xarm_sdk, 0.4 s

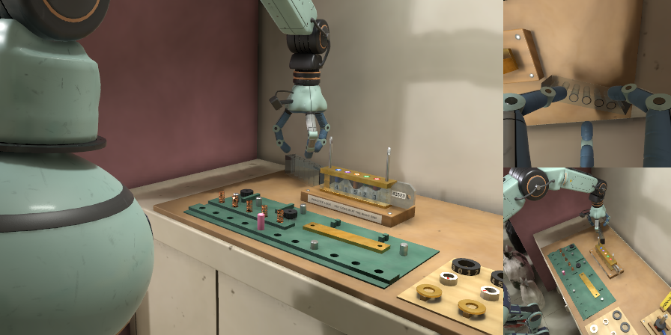R 626 165 73, -1 -1 -100, 59 81 -1, 62, tips 0 -39 141, 34 20 141, -34 19 141. Base. Camera -265 -565 341, 68 68 -26, 71 -70 1
arm.set_servo_cartesian([626.3, 164.9, 73.1, -179.3, -0.4, 143.9])
arm.set_gripper_position(373)
arm.move_thumb(0.0, -39.1, 140.9)
arm.move_index(34.2, 20.1, 140.9)
arm.move_middle(-33.6, 19.2, 140.7)
base.move(0.0, 0.0, 0.0)

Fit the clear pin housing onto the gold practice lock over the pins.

arm.set_servo_cartesian([626.1, 166.1, 63.3, -179.3, 0.0, 130.5])
arm.set_gripper_position(370)
arm.move_thumb(0.0, -38.8, 141.4)
arm.move_index(34.1, 20.0, 140.9)
arm.move_middle(-33.5, 19.1, 140.8)
base.move(-0.1, 0.0, 0.0)
